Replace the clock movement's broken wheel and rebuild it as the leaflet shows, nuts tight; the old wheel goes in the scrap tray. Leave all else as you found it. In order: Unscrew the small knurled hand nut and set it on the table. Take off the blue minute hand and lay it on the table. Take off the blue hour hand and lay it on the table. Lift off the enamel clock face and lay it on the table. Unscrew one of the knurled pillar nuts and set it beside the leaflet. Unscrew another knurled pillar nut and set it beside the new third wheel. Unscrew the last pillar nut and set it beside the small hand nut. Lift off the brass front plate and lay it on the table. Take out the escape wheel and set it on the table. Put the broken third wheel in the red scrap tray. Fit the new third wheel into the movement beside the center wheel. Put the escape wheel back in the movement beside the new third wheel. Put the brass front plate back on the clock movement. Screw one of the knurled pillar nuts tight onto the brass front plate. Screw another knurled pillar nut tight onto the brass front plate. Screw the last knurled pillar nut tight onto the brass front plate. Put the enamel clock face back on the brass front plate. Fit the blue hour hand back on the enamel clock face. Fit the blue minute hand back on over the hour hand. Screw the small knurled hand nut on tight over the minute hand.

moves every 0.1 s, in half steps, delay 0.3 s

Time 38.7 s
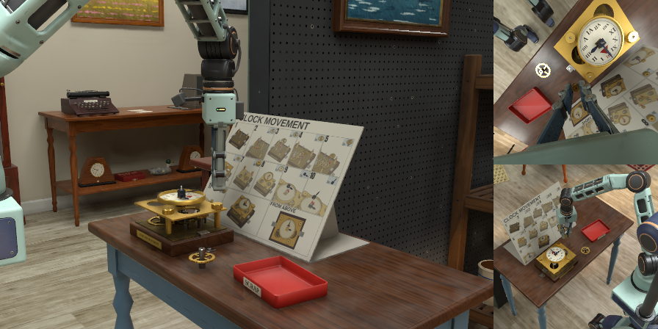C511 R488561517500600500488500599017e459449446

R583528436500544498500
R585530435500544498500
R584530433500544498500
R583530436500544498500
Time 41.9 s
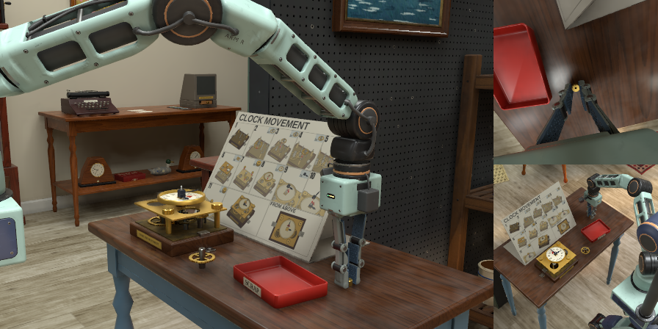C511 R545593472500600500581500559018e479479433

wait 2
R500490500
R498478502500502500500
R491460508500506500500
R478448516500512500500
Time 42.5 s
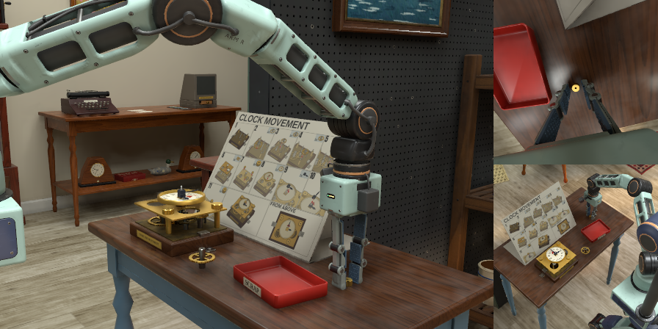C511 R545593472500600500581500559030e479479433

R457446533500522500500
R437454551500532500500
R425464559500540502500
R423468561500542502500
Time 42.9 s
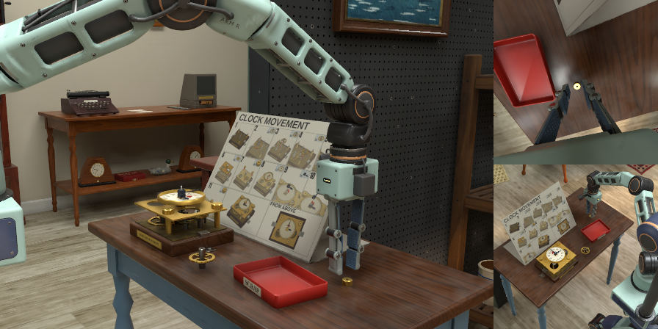C511 R543585474501600501584499555030e477473433

R421470562498542502500
R421470562500542502497
R423472559500542502500
R423470559500542502500
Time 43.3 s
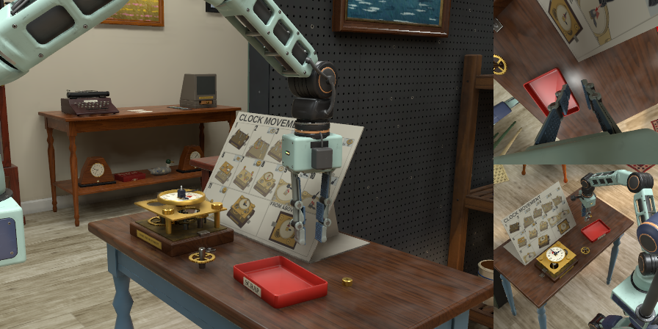C511 R528576486501600500596499529030e468459440

R421470564500542502500
R421470562500542502500
R421470562500542502500e458472529
R421470562500544502500
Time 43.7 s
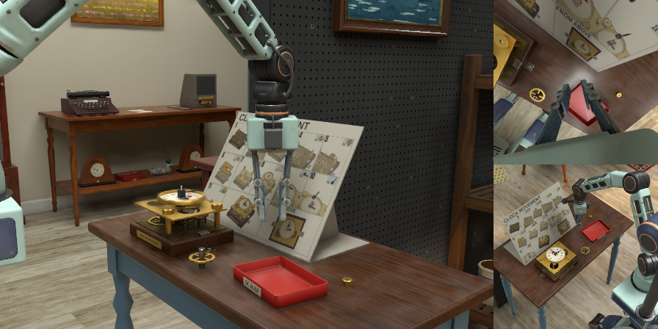C511 R512570498501600500600499501027e458449449

R421470562500542502500
R421470562500542502497
R423470559500542502500
R421472562502542502500
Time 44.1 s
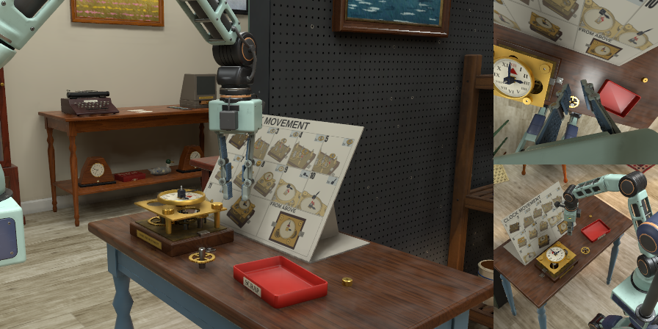C511 R493563513501600500593499464027e448442457

R425480559500540502500
R430490554500538502500
R452514538500526502500
R473534521500514502500
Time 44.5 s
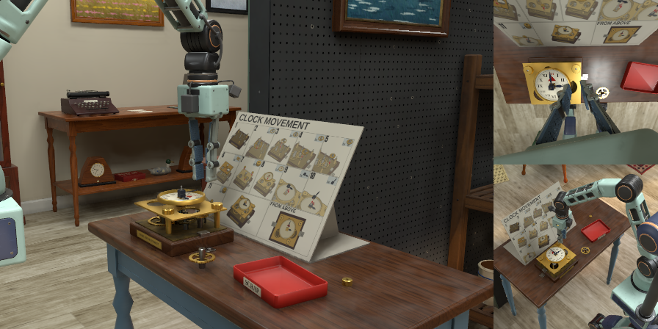C511 R475556527501600500577499437024e438438464

R489536510502508500500
R496522503502502500500
R500510500
R502504498
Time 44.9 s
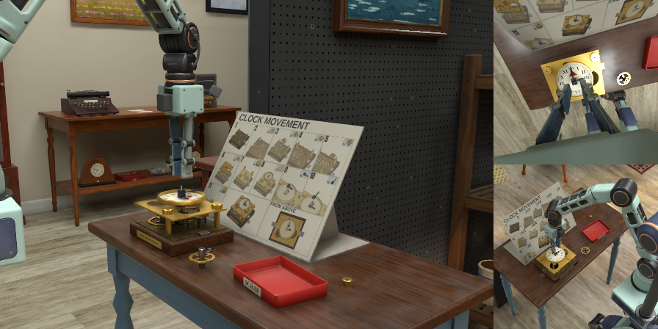C511 R464557535500600499563499422024e434438470

hold
hold
hold
hold
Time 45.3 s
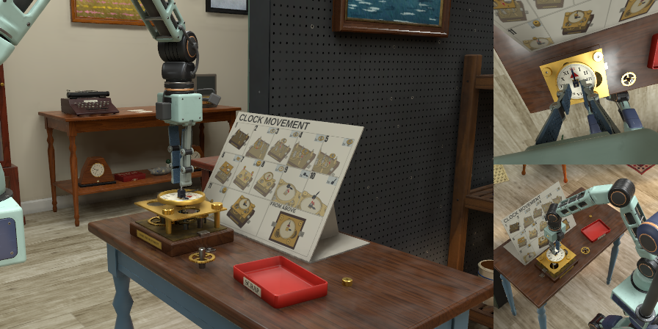C511 R464562536500600500562500421024e435439471

hold
R500504500
R500510500
R498518500
R498522500
R500518500
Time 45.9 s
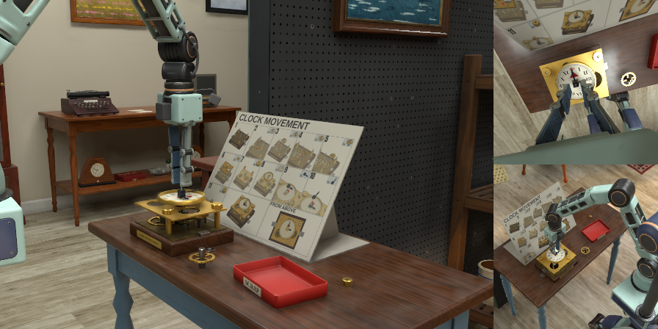C511 R464562536500600500562500421024e435439471

R500512500
hold
hold
R500500502500500500485
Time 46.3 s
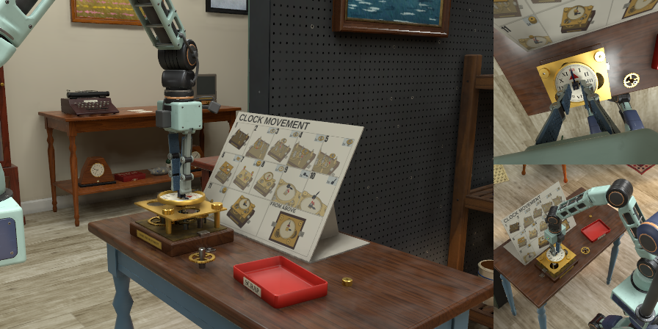C511 R464566536500600500562500421024e436441473

hold
R500500500
hold
hold
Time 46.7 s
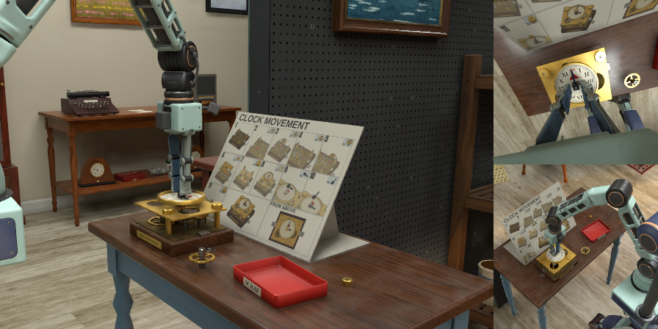C511 R464567536500600500562500421024e436441473

hold
R500500500500500500496
R500500500500500500504
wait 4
R500488500
R502474500
R506452497
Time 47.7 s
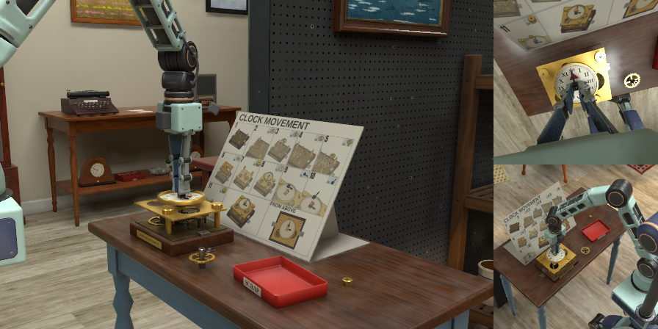C511 R464567536500600500562500421013e436441473

R515438491
R544450474
R574472459
R591494451
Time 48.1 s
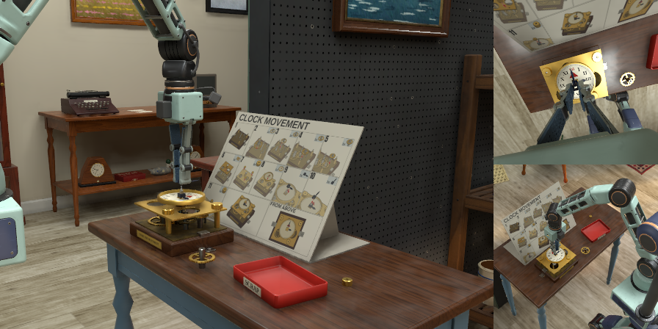C511 R465559535500600500562500421013e434439471

R596508446e543516477
R596514446e545520478
R598512445e543520481
R596510446e543522481
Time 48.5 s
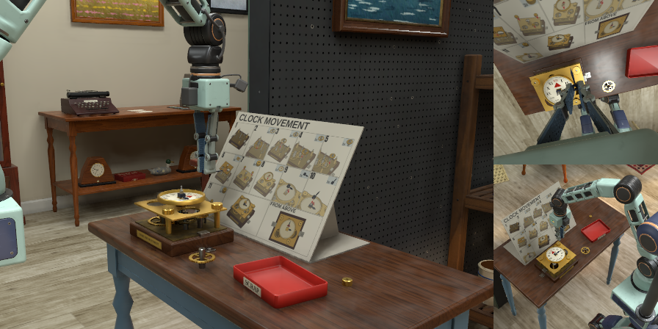C511 R481554526499600500562500421013e437438465

R597512448e544526483
R597512448e544530483
R596512446e546534482
R596512446e546538482
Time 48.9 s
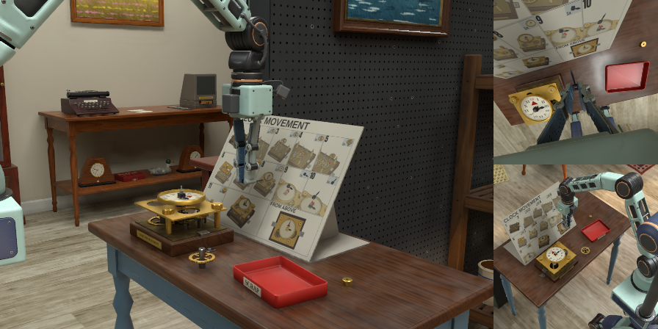C511 R502556514499600500562501421013e448443460

R595512446e546542482
R595512448500500498500e546548484
R595512448e546554486
R593520448e547562488
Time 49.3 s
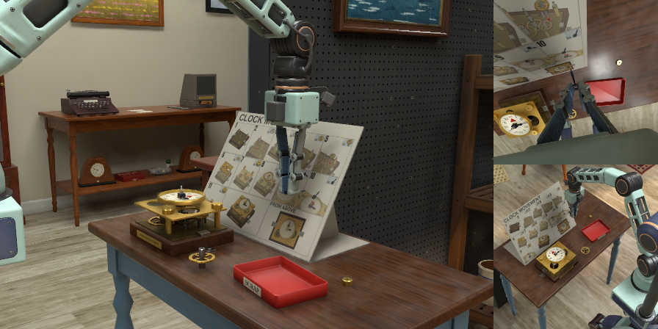C511 R521559504499600500562501421013e458451456

R584530454e545566491
R556548469
R530564485
R513574494
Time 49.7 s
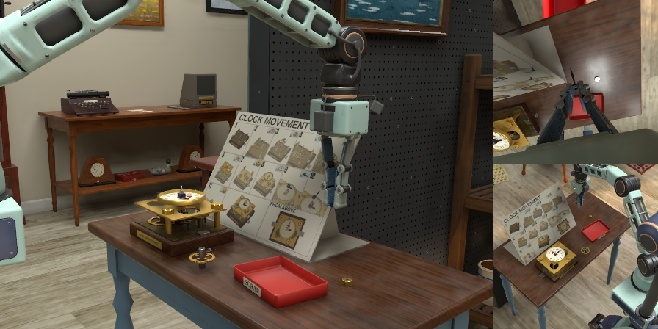C511 R544563491499600500562501421013e469464453

R504574499
R500572500
R500568500
R500554502
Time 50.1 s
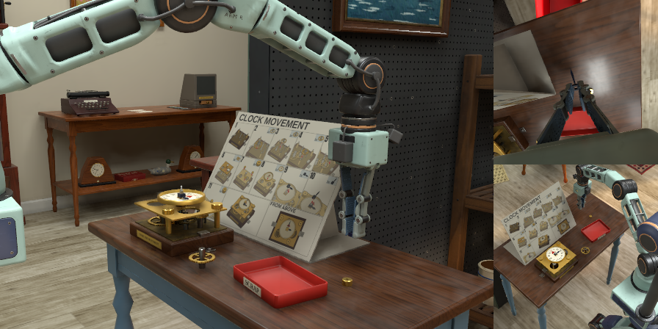C511 R551577487499600500562500421013e476475453

R500540502
R500526500
R500514500
R498506500
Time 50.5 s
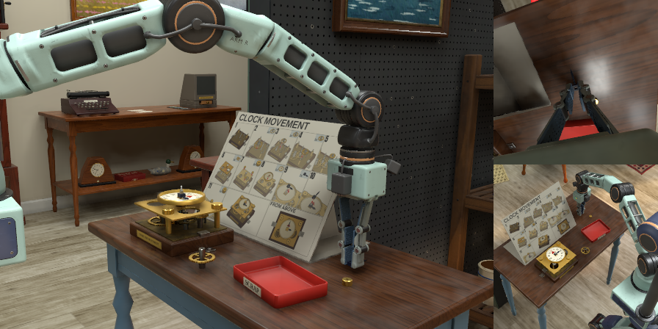C511 R551591488500600500562500421013e478483454

hold
hold
R500500500
hold
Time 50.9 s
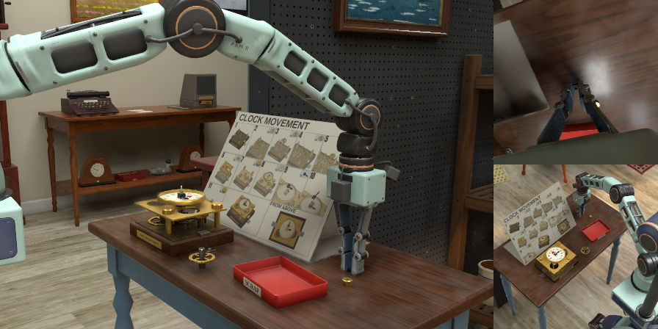C511 R551593487500600500562500421013e479485454

hold
hold
R500500500500500500511
hold
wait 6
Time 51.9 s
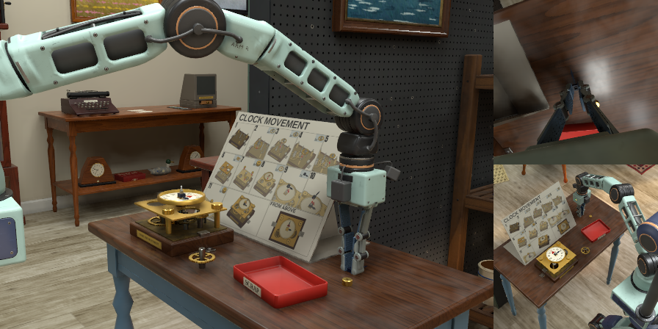C511 R551593487500600500562500421016e479485454

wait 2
R500494500
R498482500
R498460500
R498440500
R496426503500502500500
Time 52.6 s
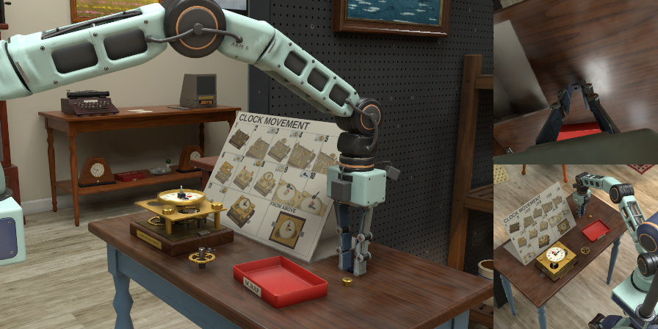C511 R551593487500600500562500421024e479484454

R489420506500506500500
R465428520500518500500
R441444534500532502500
R422462545498540502500
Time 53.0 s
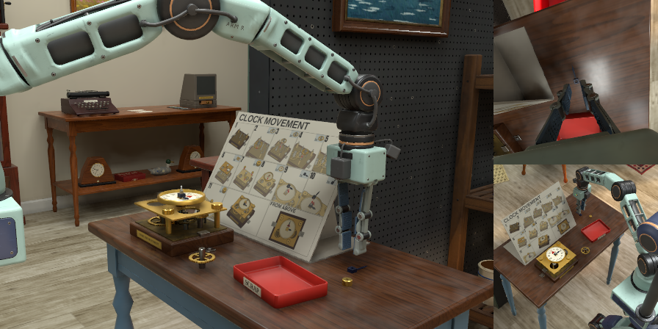C511 R550580488500600500561500421024e476477453

R414476546498544502500
R409482549500546502500
R409480549500546500500
R409480549500548502500
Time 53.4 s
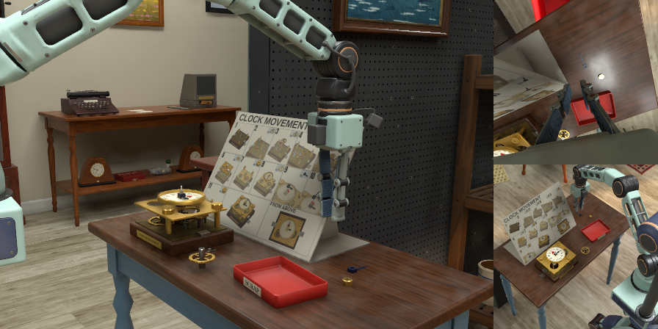C511 R539568494500600500543500410024e467462456

R411482551500546502500
R411482551500546502500
R411480549500546502500
R411480549500546502500
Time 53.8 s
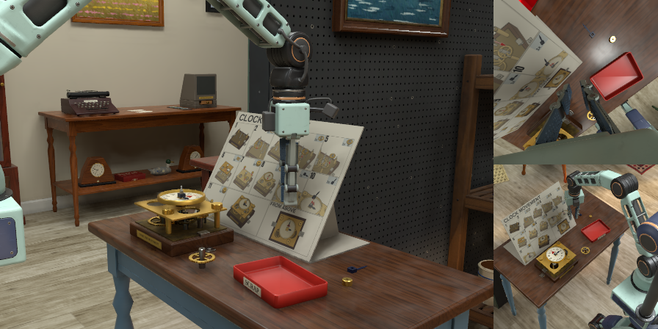C511 R518563505501600500509500400024e455450462

R411482549500546502500
R409482551500548502500
R411480549500546502500e454480514
R411480549500546502500
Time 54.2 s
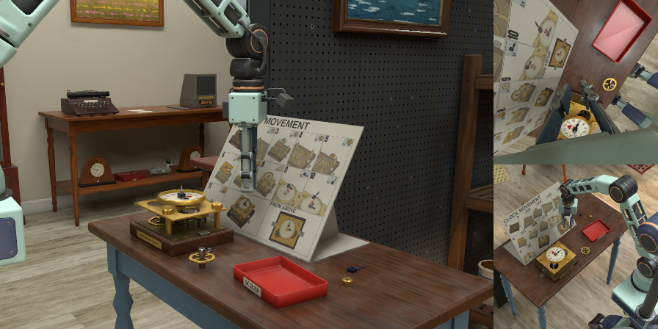C511 R499559516501600500474500404024e442442468

R411484549500546502500
R418502546500542502500
R430520540500536502500
R457538523500524502500
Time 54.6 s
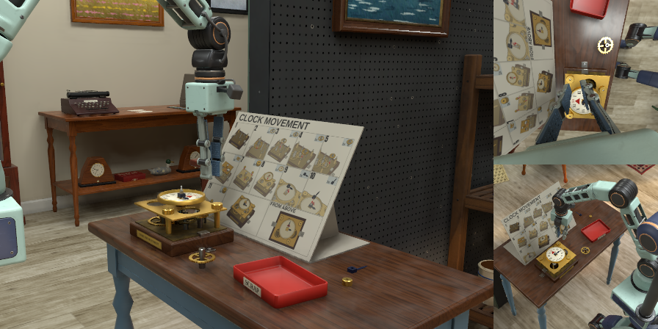C511 R479555527500600500441500419024e430437471

R482546511500510500500
R494538503
R498524500
hold
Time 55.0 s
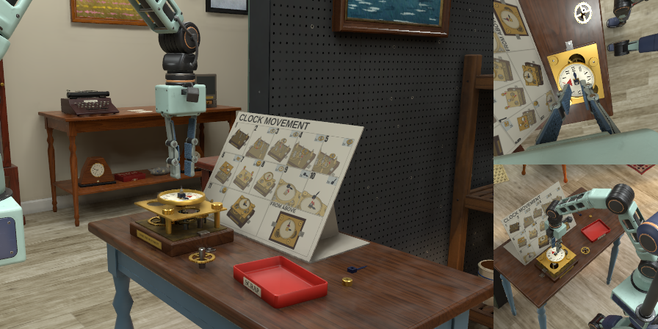C511 R464558535500600500422500437024e424437476

R502502500
hold
hold
hold
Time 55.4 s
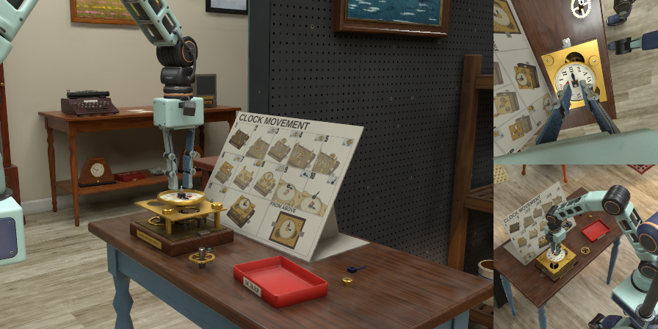C511 R463564536500600500421500438024e425439479

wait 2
R500508500
R502516500
R502520500
R500518500
R500510500
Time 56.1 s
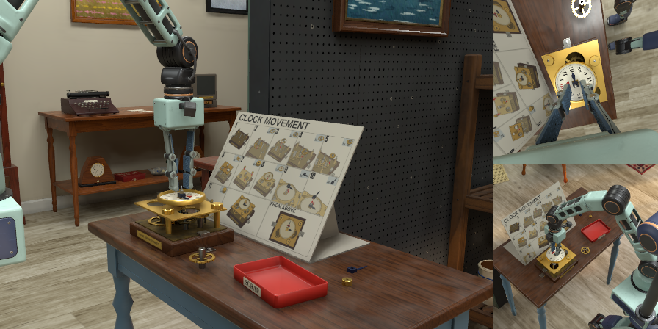C511 R463565536500600500421500438024e425439479

R500504500
hold
R500500500500502500485
hold
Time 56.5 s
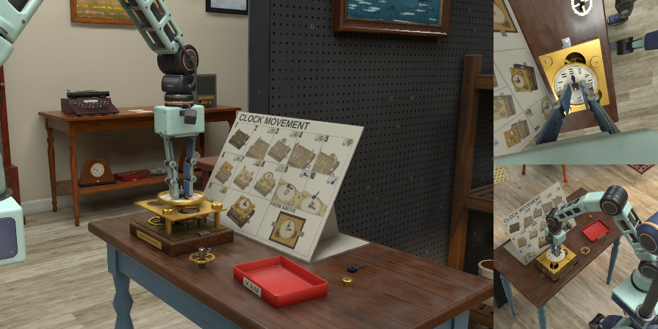C511 R464568536500600500421500438024e426441481

hold
hold
hold
R500500500500500500496
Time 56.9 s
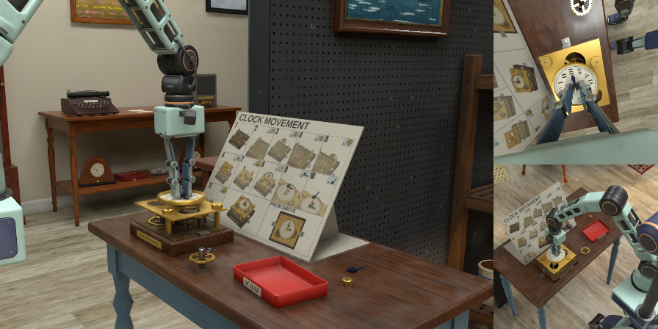C511 R464569536500600500421500439014e426441481

R500500500500500500504
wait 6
R500490500
R500476500
R500456500
R501442496
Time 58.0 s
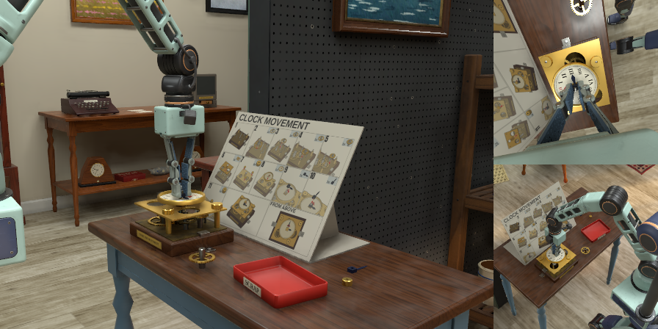C511 R464568536500600500421500439013e426441481

R510442472
R520462446
R528498426
R530532414
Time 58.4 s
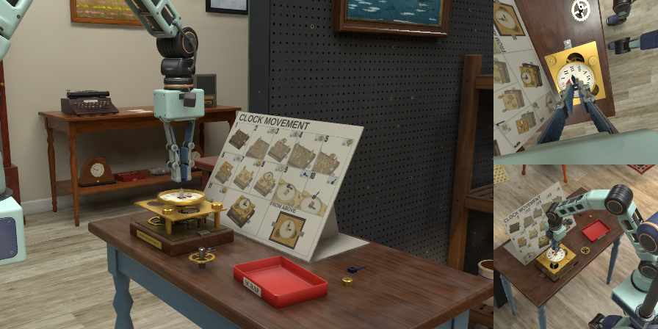C511 R464558535500600500421501439013e423437477

R532546412
R532546412498498500500
R532546410
R532548410
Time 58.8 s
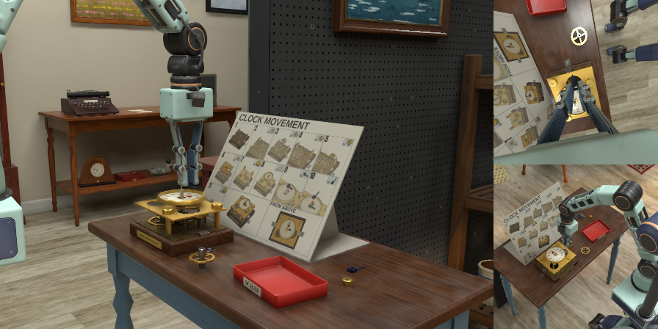C511 R470560518500600500421500439013e424433469

R530546412
R532548412e541510475
R529552420
R525558431
